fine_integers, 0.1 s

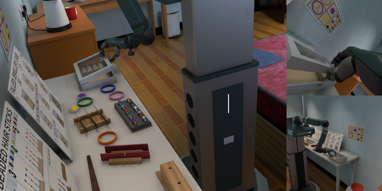R 345 350 88, 40 46 -79, 52 60 61, 33, tips 15 22 125, 21 70 125, 4 69 125. Base. Camera -1072 562 615, 85 -22 -47, -31 -94 -14
34528,35039,8833,9792,26043,8834,3252,1472,2213,12484,2081,6983,12528,395,6947,12541,0,0,0

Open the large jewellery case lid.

34663,36459,12414,9858,26919,7458,3088,1499,2370,12392,2078,7003,12615,398,6967,12548,-19,0,0
